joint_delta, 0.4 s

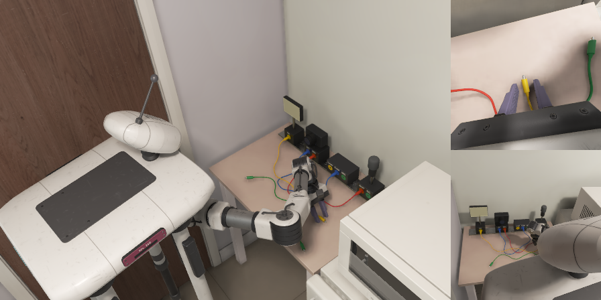R joints 75 100 -101 115 76 -97 138, 641 -248 16, -8 -46 -88, -99 14 2, 32. Torso joints 503. Base. Camera -215 -918 1378, 43 61 -67, 73 -67 -14

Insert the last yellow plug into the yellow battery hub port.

R499497497499498502499468 B500500500
